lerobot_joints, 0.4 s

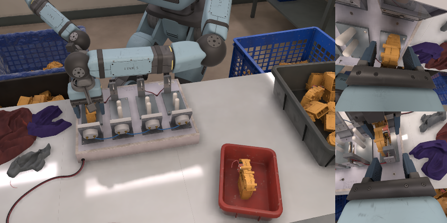R joints 74 20 -98 95 19 -36 67, 639 77 114, 61 62 -50, 71 -71 0, 52. L joints 66 23 -69 72 66 -95 89, 712 171 97, -1 1 -100, 71 -70 -1, 66. Torso joints 237. Camera 1174 775 753, -61 -40 -68, -55 84 0
{"right_j1.pos": 73.9, "right_j2.pos": 19.7, "right_j3.pos": -98.3, "right_j4.pos": 95.2, "right_j5.pos": 18.6, "right_j6.pos": -35.6, "right_j7.pos": 67.0, "right_grip.pos": 56, "left_j1.pos": 66.5, "left_j2.pos": 23.2, "left_j3.pos": -68.6, "left_j4.pos": 72.0, "left_j5.pos": 66.1, "left_j6.pos": -94.5, "left_j7.pos": 89.4, "left_grip.pos": 70, "t1.pos": 237.4}

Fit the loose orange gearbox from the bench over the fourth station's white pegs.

{"right_j1.pos": 75.4, "right_j2.pos": 24.3, "right_j3.pos": -98.0, "right_j4.pos": 102.9, "right_j5.pos": 19.1, "right_j6.pos": -38.7, "right_j7.pos": 67.4, "right_grip.pos": 56, "left_j1.pos": 71.3, "left_j2.pos": 24.7, "left_j3.pos": -67.4, "left_j4.pos": 76.0, "left_j5.pos": 69.9, "left_j6.pos": -100.2, "left_j7.pos": 91.8, "left_grip.pos": 99, "t1.pos": 236.6}
